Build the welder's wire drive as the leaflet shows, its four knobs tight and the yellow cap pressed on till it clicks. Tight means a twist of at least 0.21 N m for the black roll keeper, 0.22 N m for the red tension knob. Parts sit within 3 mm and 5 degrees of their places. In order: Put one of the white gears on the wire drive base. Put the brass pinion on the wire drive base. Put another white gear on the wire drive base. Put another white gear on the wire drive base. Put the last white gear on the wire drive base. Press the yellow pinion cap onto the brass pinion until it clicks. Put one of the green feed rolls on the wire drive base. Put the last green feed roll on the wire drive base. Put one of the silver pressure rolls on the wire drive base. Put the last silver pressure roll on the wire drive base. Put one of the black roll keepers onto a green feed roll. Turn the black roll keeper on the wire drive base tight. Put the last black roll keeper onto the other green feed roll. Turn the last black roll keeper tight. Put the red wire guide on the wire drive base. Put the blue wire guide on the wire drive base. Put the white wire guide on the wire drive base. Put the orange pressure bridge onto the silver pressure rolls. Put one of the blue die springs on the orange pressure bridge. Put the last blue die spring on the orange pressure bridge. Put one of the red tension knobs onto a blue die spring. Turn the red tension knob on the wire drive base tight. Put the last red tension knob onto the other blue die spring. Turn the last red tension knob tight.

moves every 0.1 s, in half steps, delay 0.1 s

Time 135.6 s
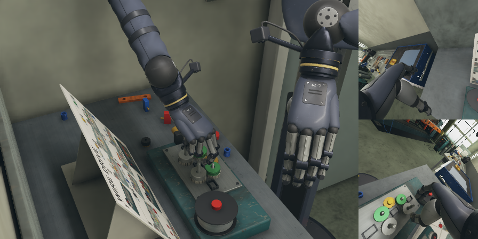C538 R513681446500600500577500436040t515520624i524575625m506575625r490540566l479539559e461589515 L550628385500600500526500597096t515512623i521394624m504394625r487393622l472396602e635574389

R461448550500472500500i500501500m500501500
R452462558500466500500
R450478563502464499500
R450490563502464499500
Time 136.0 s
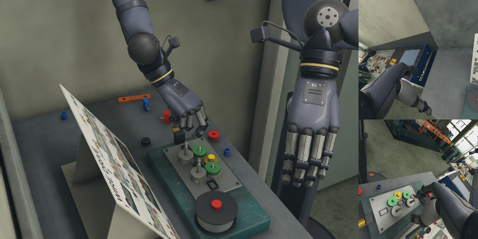C538 R506671455499600500587501450043t515518624i524576625m506576625r490540566l479539559e462571520 L550628385500600500526500597096t515512623i521394624m504394625r487393622l472396602e635574389

R450502563500462500500
R448514564500462500500
R448524565500464500500
R448538565502464499500
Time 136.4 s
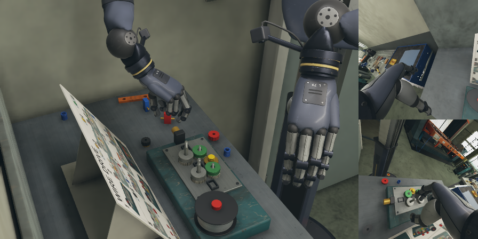C538 R494672470499600500598500478043t515518624i524576625m506576625r490540566l479539559e464564523 L550628385500600500526500597096t515512623i521394624m504394625r487393622l472396602e635574389

R448550564502462499500
R453564560501464502500
R455574554501468502500
R463580547501474502500
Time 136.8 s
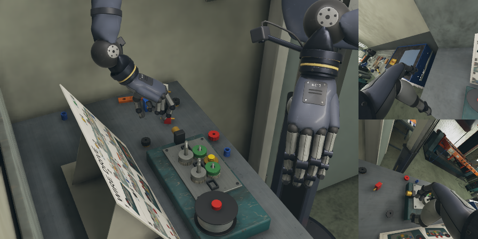C538 R483683483500600500600501504043t515518624i524576625m506576625r490540566l479539559e463569522 L550628385500600500526500597096t515512623i521394624m504394625r487393622l472396602e635574389

R472578537500480500500
R482570524500486500500
R489558515501490502500
R495542509
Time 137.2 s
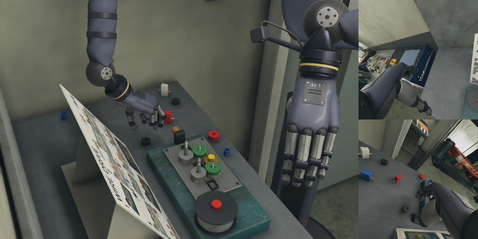C538 R477699490500600500598500518043t515518624i524576625m506576625r490540566l479539559e462581519 L550628385500600500526500597096t515512623i521394624m504394625r487393622l472396602e635574389

R497526503
R500512500
R500504500
hold
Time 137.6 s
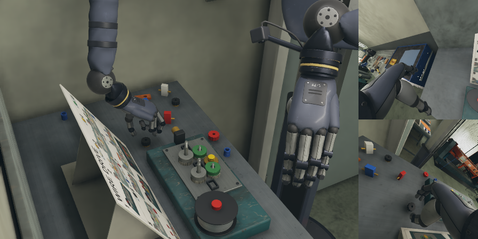C538 R477704491499600500598501519043t515518624i524576625m506576625r490540566l479539559e462587517 L550628385500600500526500597096t515512623i521394624m504394625r487393622l472396602e635574389

hold
R502512499t500503500i500498500m500497500
R502524499t500505500m500498500
R503530501502500499500t500502500i500498500m500498500
R500530500t500504500i500498500m500498500
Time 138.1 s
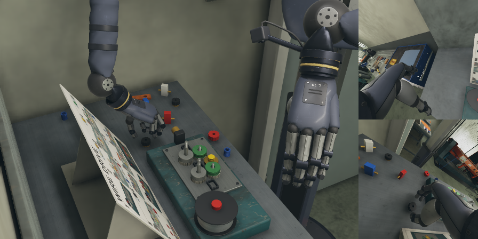C538 R477707491499600500598501519039t515520624i524574625m506574625r490540566l479539559e462589517 L550628385500600500526500597096t515512623i521394624m504394625r487393622l472396602e635574389

R500524500t500502500i500497500m500497500
R500516500t500504500i500498500m500498500
R500508500t501510498i500495499m500495499r500501498l500500498
Rt500502500i500499500m500499500r500501500l500499500
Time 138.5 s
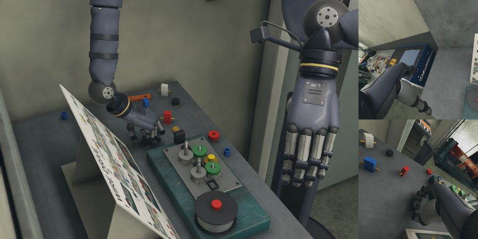C538 R477712491500600501598500519033t515523624i524571625m506571625r490540566l479539559e462594515 L550628385500600500526500597096t515512623i521394624m504394625r487393622l472396602e635574389

Rt500506499i500496500m500496499r500500499l500500499
Rt499499501i500498501m500497501r500500501l500500501
Rt499501501i500496501m500496501
Rt500496501i500495500m500501501r500500501
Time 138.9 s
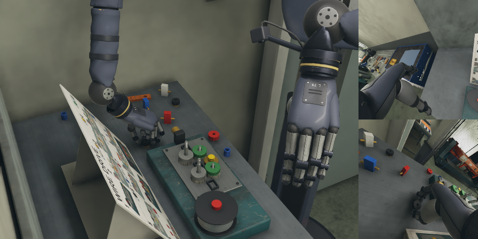C538 R477713491500600501598500519024t515529624i524568625m506568625r490540565l479539558e462594515 L550628385500600500526500597096t515512623i521394624m504394625r487393622l472396602e635574389

Ri500494500m500502500
Rt500502499i500498499m500498499
Rt501508499i499497499m500495499r500500499l500500499
Rt501511498i499497498m500494498r500500497l501500497
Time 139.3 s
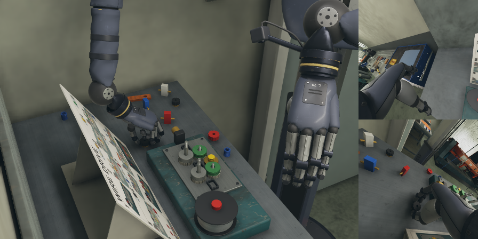C538 R477713491500600501598500519026t515525624i524563626m506568626r490540566l479539559e462594515 L550628385500600500526500597096t515512623i521394624m504394625r487393622l472396602e635574389

Rt501508499i499495499m500496499
Rt501509498i499494498m500495498r500500497l501501497
Rt501511497i499493498r500500497l501500498
Rt501512497m500495498l500500498
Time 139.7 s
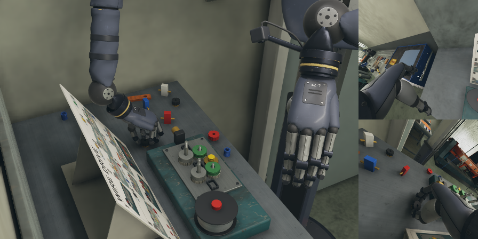C538 R477713491500600500598500519022t515528624i523564625m506565625r490540563l479539556e462594515 L550628385500600500526500597096t515512623i521394624m504394625r487393622l472396602e635574389

Rr500500497l500500498
Rl500500498
R503496501r500501497l500501498
R503482501
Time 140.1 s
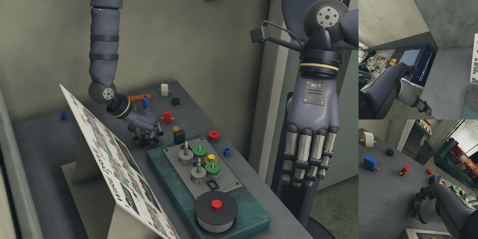C538 R477713491500600500598500519021t515528624i523563625m506565625r490540559l479540554e462594515 L550628385500600500526500597096t515512623i521394624m504394625r487393622l472396602e635574389

R500462500499498498500
R502442495499496498500r499501498l500501499
R511428489500492500500
R522418480500480500500
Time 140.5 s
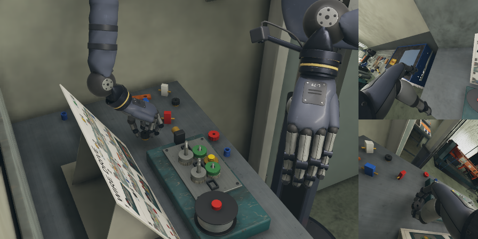C538 R477703490500600500598500521021t515528624i523563625m506565625r490542557l478541552e462588517 L550628385500600500526500597096t515512623i521394624m504394625r487393622l472396602e635574389

R534414472500472500500r500502499l500501499
R540422465500466500500m500494498
R541436462500464500500t501514496i499493498
R541448462502464499500t501516496i499492498m500493498
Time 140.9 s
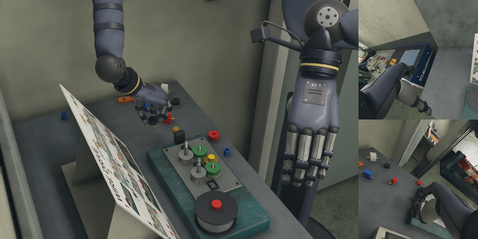C538 R485686484500600500591500541021t515528624i523563625m506565625r490543556l478542551e462578519 L550628385500600500526500597096t515512623i521394624m504394625r487393622l472396602e635574389

R541456462502464499500t501517495
R541464462500462500500m499492497
R541470462500462500500
R543476462500464500500t501514496
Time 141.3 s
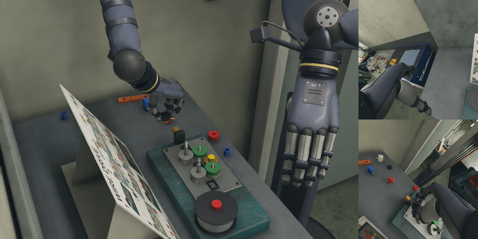C538 R493677476500600500576500565020t515529624i524563625m506565625r490543556l478542551e461581517 L550628385500600500526500597096t515512623i521394624m504394625r487393622l472396602e635574389

R543480462500464500500t501510497i499494498m500494498
R543486462502464499500
R543492462502464499500t501511497
R543496462500464500500e507562446
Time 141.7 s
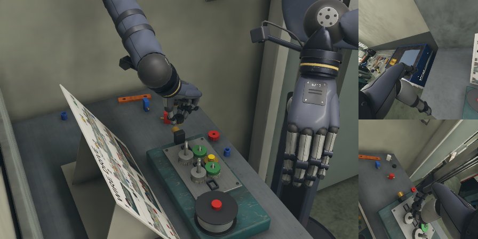C538 R502674468500600500556500583021t515528624i524563625m506565625r490543556l478542551e461593511 L550628385500600500526500597096t515512623i521394624m504394625r487393622l472396602e635574389

R541500462500462500500e509556441
R542504464500462500500e514558438
R544508463500464500500
R544514463500464500500
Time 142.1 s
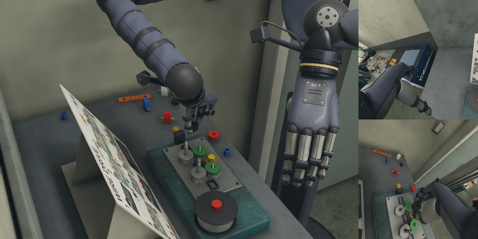C538 R511674460500600500531500595021t515528624i524563625m506565625r490543556l478542551e463606498 L550628385500600500526500597096t515512623i521394624m504394625r487393622l472396602e635574389

R541520462500464500500e529548431
R540528465500466500500e525530428
R537534468500468500500e523516427
R531542475500474500500e521512438
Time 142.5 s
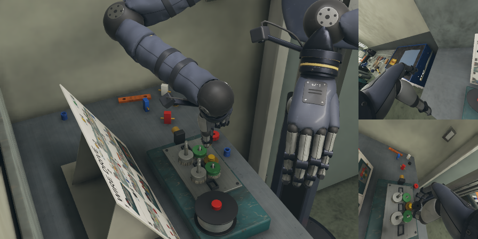C538 R519678453500600500509500600021t515528624i524563625m506565625r490543556l478542551e469616484 L550628385500600500526500597096t515512623i521394624m504394625r487393622l472396602e635574389

R521544481500482500500e518510454
R511538489500490500500t502513497e514510475
R505528496t502514496m500493497e509508490
R503516501t502513497m500494498
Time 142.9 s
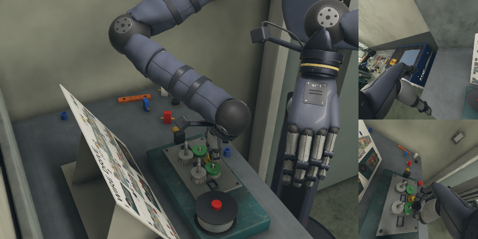C538 R524687449500600501494499600021t515528624i524563625m506565625r490543556l478542551e473618473 L550628385500600500526500597096t515512623i521394624m504394625r487393622l472396602e635574389

Rt501511497i499495499
hold
hold
R498500501
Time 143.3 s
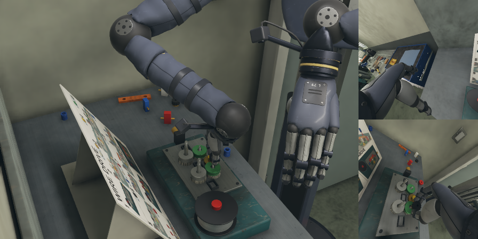C538 R524689449500600501494499600021t515528624i523564625m506565625r490543556l478542551e474619473 L550628385500600500526500597096t515512623i521394624m504394625r487393622l472396602e635574389

R494502502
R495506504
R499510503
R500512500
